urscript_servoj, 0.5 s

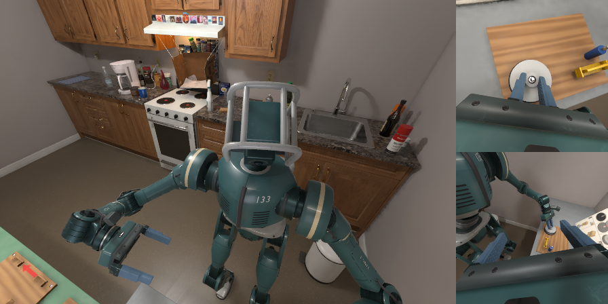R joints 50 46 -20 108 -51 89 -63, 378 -140 1182, -22 90 -37, 88 34 33, 110. L joints 19 51 -33 118 -137 65 17, 469 216 869, 52 -26 -81, -46 -89 0, 25. Torso joints 414. Base. Camera 516 122 1698, -73 -34 -59, -42 91 1
servoj([0.8714, 0.8093, -0.3454, 1.8816, -0.8941, 1.5469, -1.1078]) # right
rq_move(0) # right
servoj([0.3282, 0.8861, -0.5819, 2.0605, -2.3884, 1.1390, 0.2967]) # left
rq_move(197) # left
set_torso([0.414])
set_base([0.000, 0.000, 0.0000])

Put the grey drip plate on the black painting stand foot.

servoj([0.3159, 0.8789, -0.5888, 2.0463, -2.4043, 1.1187, 0.2922]) # left
rq_move(144) # left
set_base([0.000, 0.000, -0.0001])
